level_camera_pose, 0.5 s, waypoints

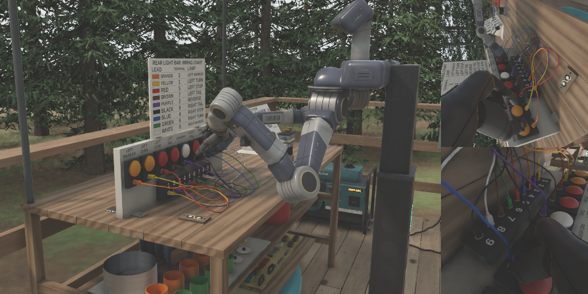R -45 423 1892, -63 60 50, -44 25 -86, 0, tips 17 36 124, 16 59 125, 7 45 63, -10 43 56, -22 42 51. L -53 270 1258, -63 71 33, -46 0 -89, 13, tips 15 -27 124, 15 -67 126, 6 -44 74, -10 -41 66, -21 -39 59. Base. Camera 556, 0 20 98, 100 0 0
R489606723437560550456525414000t500500500i500500500m500500500r500500500l500500500 L487567564437571533454500411013t500500500i500500500m500500500r500500500l500500500 B500500500

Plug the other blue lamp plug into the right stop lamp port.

R487605724437560550456525414000t502528487i505472486m500500501r500499500l500500501 L487567565437571533454500411013t500500499r500500499l501501499
